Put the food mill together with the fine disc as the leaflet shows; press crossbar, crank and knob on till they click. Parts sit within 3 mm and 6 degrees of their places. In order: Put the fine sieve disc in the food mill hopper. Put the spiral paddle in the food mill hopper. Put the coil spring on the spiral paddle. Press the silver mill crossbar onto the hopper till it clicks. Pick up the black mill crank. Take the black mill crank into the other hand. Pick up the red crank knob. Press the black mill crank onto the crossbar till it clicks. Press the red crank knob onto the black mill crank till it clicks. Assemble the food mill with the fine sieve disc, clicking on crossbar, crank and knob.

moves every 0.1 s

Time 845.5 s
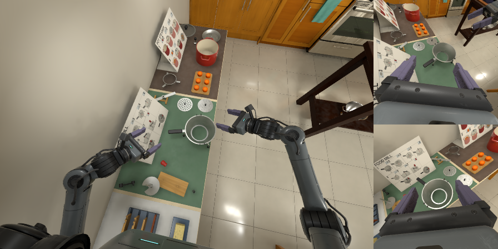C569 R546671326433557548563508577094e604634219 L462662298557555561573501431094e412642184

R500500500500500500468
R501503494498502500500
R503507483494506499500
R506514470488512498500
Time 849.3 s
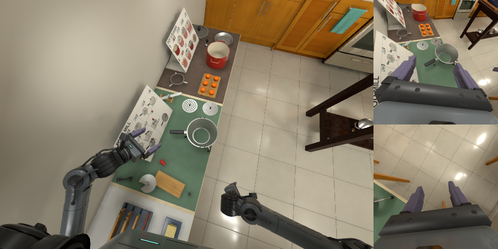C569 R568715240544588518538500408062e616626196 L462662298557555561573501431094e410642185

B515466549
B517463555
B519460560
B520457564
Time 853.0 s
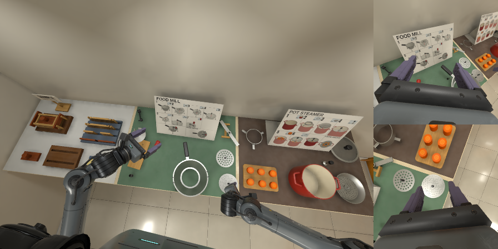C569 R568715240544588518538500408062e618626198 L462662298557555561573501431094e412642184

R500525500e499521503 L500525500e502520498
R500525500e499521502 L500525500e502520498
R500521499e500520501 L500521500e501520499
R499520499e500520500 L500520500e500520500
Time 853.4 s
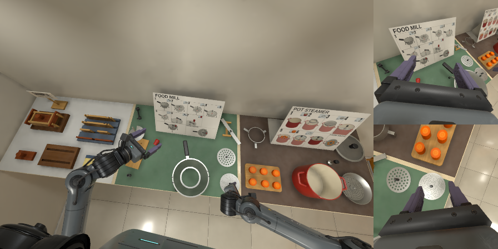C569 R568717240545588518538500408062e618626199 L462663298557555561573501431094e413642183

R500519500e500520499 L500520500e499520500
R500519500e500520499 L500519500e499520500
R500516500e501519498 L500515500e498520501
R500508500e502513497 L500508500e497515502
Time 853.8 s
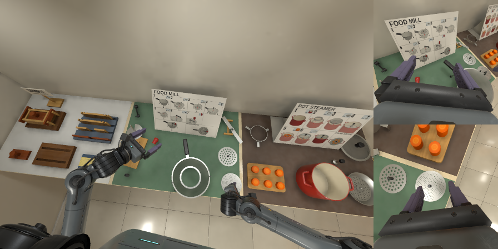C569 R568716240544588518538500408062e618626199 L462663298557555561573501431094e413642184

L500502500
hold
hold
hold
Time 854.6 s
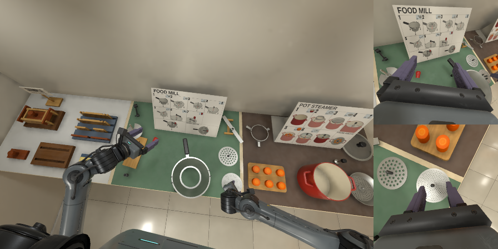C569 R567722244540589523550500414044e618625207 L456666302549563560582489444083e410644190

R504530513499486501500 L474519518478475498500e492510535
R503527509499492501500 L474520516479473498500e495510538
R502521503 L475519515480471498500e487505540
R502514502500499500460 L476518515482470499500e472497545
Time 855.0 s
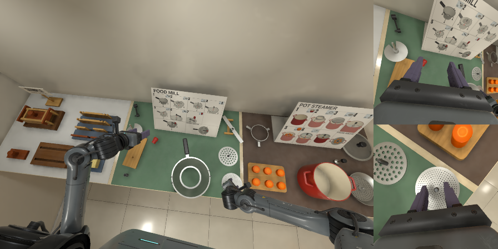C569 R569733248535589528562500422040e616624218 L445675310528580553596474488062e405647206

R501507502 L476518515484469501500e467491549
L476518513485468501500e473489553
L480515512489471501500e474484553
L484513511491474501500e460469558
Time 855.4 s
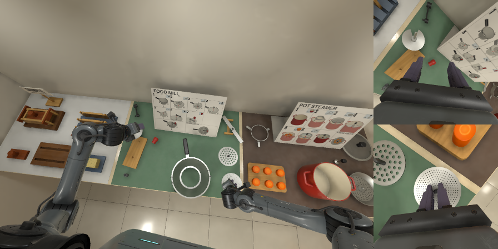C569 R569735249535589528563500422011e615624219 L435682316505591542590478537062e392642228

L484512509492476502500e454453564
R499500500 L482512509494476503500e465449561
L483513507495476503500e480454556
L484513506495476503500e492459552
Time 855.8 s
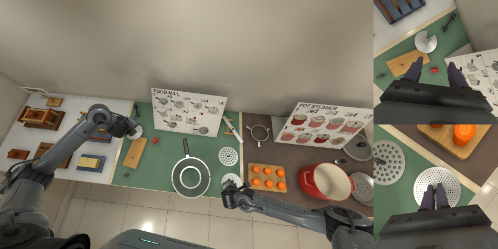C569 R569735249535589528562500422011e615624219 L428688320487594533571486569062e377622254

L482514508496475504500e503463549
L481515509496474505500e511468545
L481517509498473506500e517475540
L480519510499473507500e523483535
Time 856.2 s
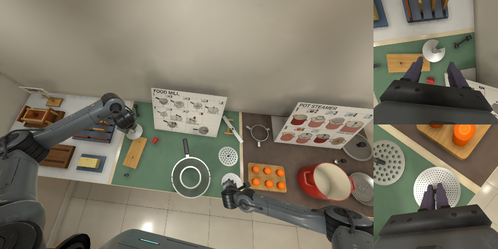C569 R569735249535589528562500422011e615625219 L419694324470593520539493592062e381608274

L483518509500477507500e523491527
L488513506501484505500e518496518
L493510502500490503500e512498511
L497507500500494502500e508499506
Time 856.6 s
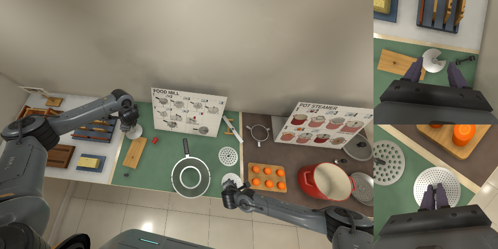C569 R569735249535589528562500422011e615624219 L413700327458590510514495599062e389604283

L499504500e505499503
hold
hold
R500498500
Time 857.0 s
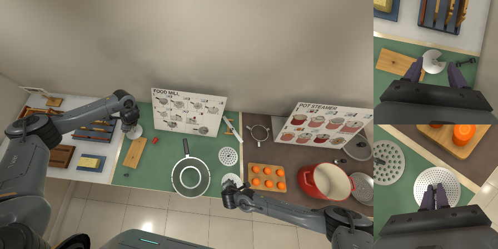C569 R569735249535589528562500422011e615625219 L413702327457590509511495599062e390605284

R500488500
R499476500500497501500
R496463501499492501500
R493452502498488501500
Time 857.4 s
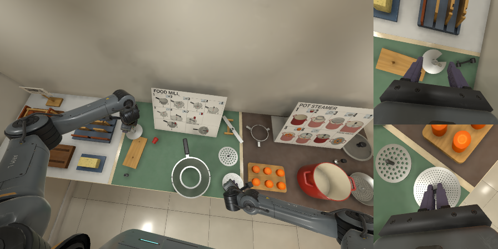C569 R568725249533590530567500426011e620619218 L413702327457590509512495599062e390605284

R485449503497484501500
R477450504498482501500
R468454505499481501500
R461459506499480501500
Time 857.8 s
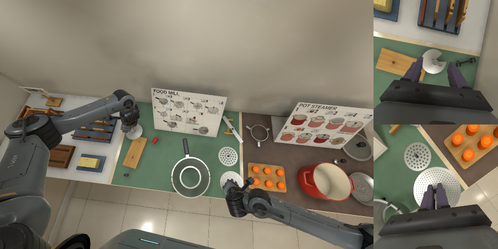C569 R558703250522591534584500446011e624616209 L413702327457590509512495599062e390605284

R455467507499479501500
R449474508500479500500
R444482510501479500500
R442491510501479501500e471527523
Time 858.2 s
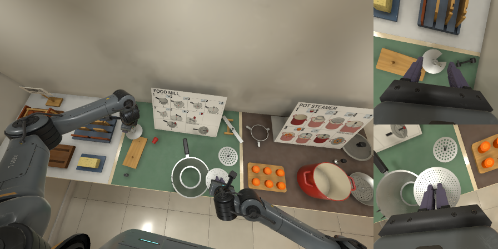C569 R536691253510592539597500476011e612631200 L413702327457590509512495599062e390605284

R443502509502480500500
R444511508502481500500
R450520507502483501500
R461527505502486501500
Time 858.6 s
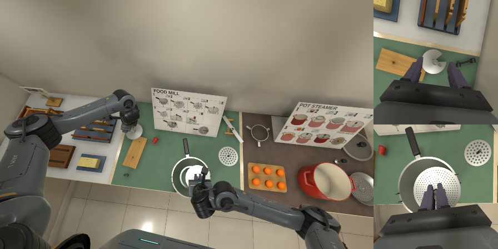C569 R512695257498590543600500504011e599636224 L413701327457590509512495599062e390604284

R478526503501490500500
R491521501500494500500
R497515498500497500500
R499508500500498500500
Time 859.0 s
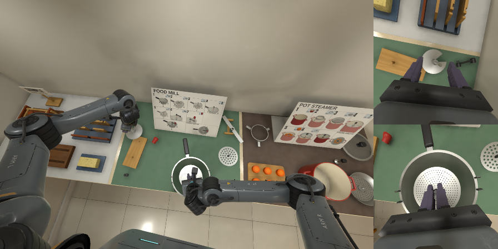C569 R506705258494589545599499515011e592628244 L413702327457590509512495599062e390604284

R500504500
hold
hold
hold
hold
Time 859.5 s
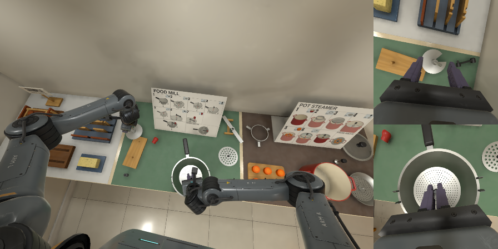C569 R506706258493589544599500516011e592627245 L413702327457590509512495599062e390604284

R500508500 L502511505496500503478e521501513
R500516500 L504523510491500507500e543504523
R502520502501500500500 L503530511490500508500e554511521
R501521500 L498534506490500508500e556515514
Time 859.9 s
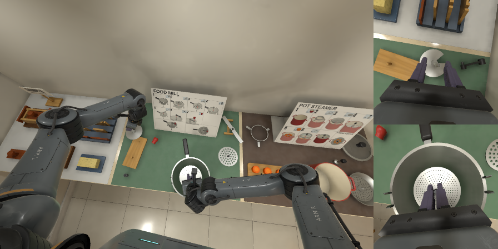C569 R506713258493589545599500516011e588625250 L413713330449586498511509599040e406607291

R499518499 L494529503494500505500e540513506
R500513500 L496519502498500501460e518508500
R499512500 L496509500
R500513500
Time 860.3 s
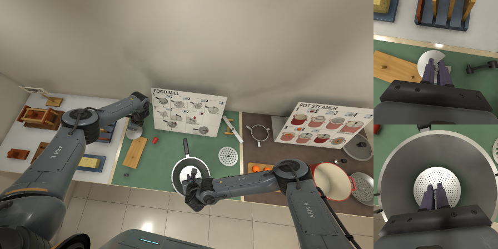C569 R506720258493589545599500516011e584624254 L412720331446584495511513599013e417611292

R500511500
R500510501
R500509500
R500507500
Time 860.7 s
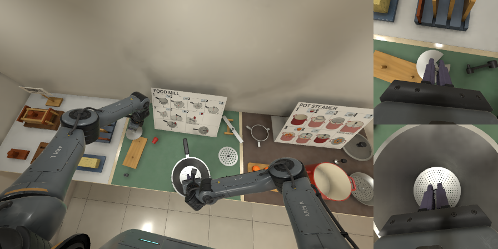C569 R506724258493589545599500516011e581624255 L412720331447584495511513599012e417611292

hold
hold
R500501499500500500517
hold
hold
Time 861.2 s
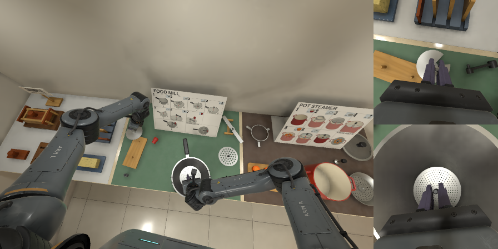C569 R506725258493589545599500516023e581624255 L412720331447584495511513599012e417611292

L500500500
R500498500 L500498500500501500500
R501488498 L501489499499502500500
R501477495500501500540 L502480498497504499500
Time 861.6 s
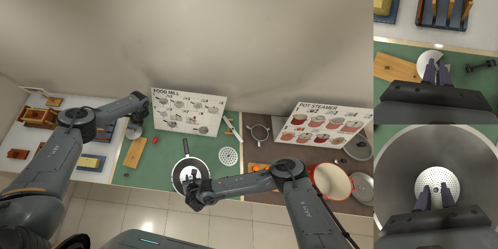C569 R506721257493589545599500516035e582624255 L412716331447584495513514598013e415610292

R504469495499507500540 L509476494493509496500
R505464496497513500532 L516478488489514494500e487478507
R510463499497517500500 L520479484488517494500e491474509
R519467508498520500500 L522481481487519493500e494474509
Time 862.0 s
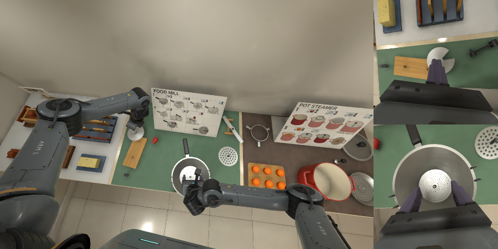C569 R509705257501591542600501495074e593633235 L420706325453588494537526589000e409601295

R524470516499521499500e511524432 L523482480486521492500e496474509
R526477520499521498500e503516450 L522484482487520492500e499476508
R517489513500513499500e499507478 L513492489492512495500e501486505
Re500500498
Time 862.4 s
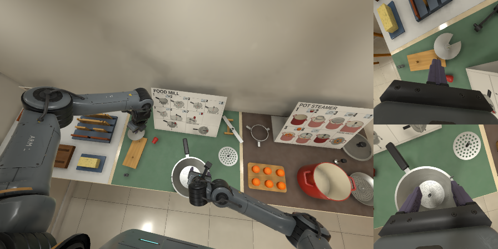C569 R518698263512591539596500472074e595641213 L427701319459591491559534574000e408591298

hold
hold
R504492505500502500500 L499501504503501501540
R510486513500504500500 L497501508506501503540e505495503
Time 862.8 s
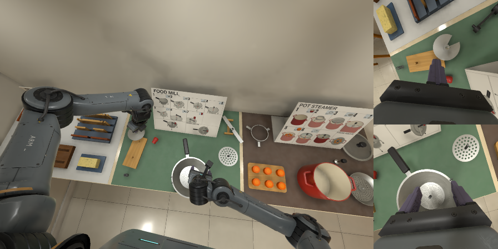C569 R519695265513591539596500470074e595642212 L426702320458591494559532574000e408591298

R520489525500507500500 L495502511509501504540e507494504
R529494536500510499500 L494502514512502505540e507497503
R534499542500513499500 L493502515513502506540
R536504544500514499500 L493503514512502506500
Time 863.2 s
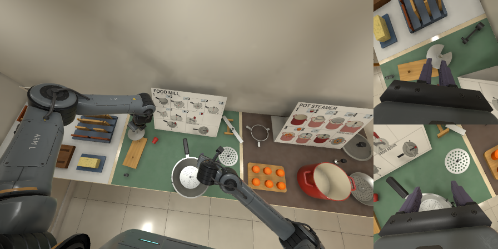C569 R532694281520591536589498455074e592645205 L423703326451586510558524578029e411590299

R537508545501515499500 L492512511508501504500
R537509544502515498500 L491522507
R537510545502515498500 L490530505502500501500
R536512545502516498500 L490532505
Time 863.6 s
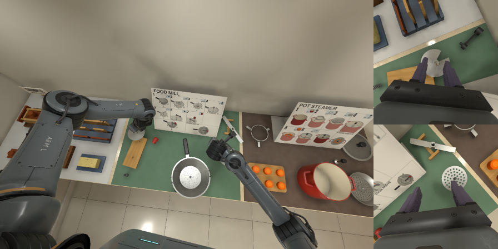C569 R548698300529590532576497436074e588645211 L419713330448584515558521579040e414596298

R536514543503516498500 L492527503501501500500e501521492
R535515543503515498500 L495518502501501500460e498516493
R535516542503514498500 L497508500
R534517542503513498500
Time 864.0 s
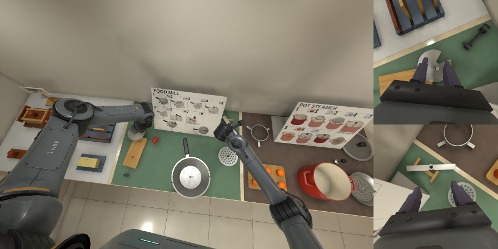C569 R564705319539588527560498420074e586642225 L417720330448584517558521578032e415603296

R531518538503512498500 L500500500
R526518532503509499500
R519515522502506499500
R512512513502504499500
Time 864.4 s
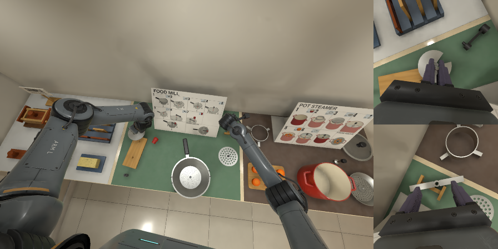C569 R575712332544586524549499413074e582637238 L417720330448584517559520578012e415603296

R506509507501502499500
R503506503
R501503501
hold
